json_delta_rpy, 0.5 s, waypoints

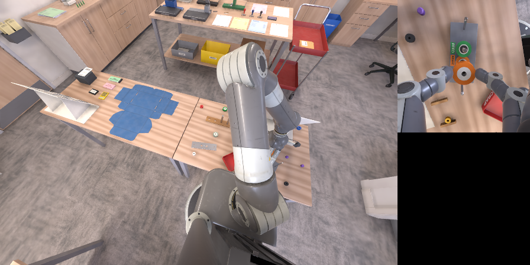R 415 -149 957, -10 -22 -97, -94 35 2, 35, tips 0 -30 176, 30 108 169, 0 29 178, -30 108 170. Base. Camera 2 177 1722, 45 15 -88, 31 -95 0

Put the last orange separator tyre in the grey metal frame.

{"arm": {"position": {"x": 0.1, "y": 0.2, "z": -11.2}, "rotation": {"roll": 0.0, "pitch": -0.1, "yaw": 0.2}, "grip": 0.13, "thumb": {"thumb_x": 0.0, "thumb_y": 3.9, "thumb_z": -1.0}, "index": {"index_x": 0.0, "index_y": 0.5, "index_z": -0.2}, "middle": {"middle_x": 0.0, "middle_y": -5.5, "middle_z": -1.3}, "ring": {"ring_x": 0.0, "ring_y": 1.6, "ring_z": -1.1}}, "base": {"forward": 0.1, "left": 0.0, "turn_left": 0.0}}
